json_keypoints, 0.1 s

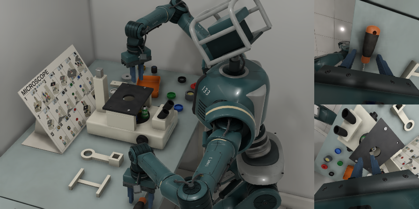R 394 -146 248, 0 0 -100, 77 64 0, 23. L 325 300 24, 2 5 -100, 98 -22 1, 60. Base. Camera 142 1357 1161, 9 -82 -56, -99 -11 -1
{"right": {"points": [393.8, -146.6, 368.0, 377.4, -160.2, 247.9, 410.1, -132.7, 248.0]}, "left": {"points": [322.9, 294.6, 143.4, 364.2, 291.8, 24.0, 286.3, 309.1, 23.2]}, "base": [0.0, 0.0, 0.000]}

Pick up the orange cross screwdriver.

{"right": {"points": [393.8, -146.7, 368.4, 377.5, -160.2, 248.4, 410.1, -132.8, 248.4]}, "left": {"points": [322.9, 294.4, 136.7, 364.6, 291.4, 17.4, 286.7, 308.7, 16.4]}}
